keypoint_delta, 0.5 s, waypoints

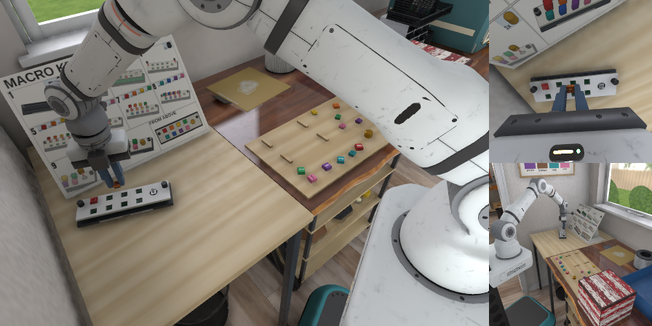R -313 505 473, 0 100 0, 97 0 25, 15. Base. Camera 577, -3 70 72, 100 4 0

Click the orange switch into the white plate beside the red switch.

R475514487513501503486501497 B500500500
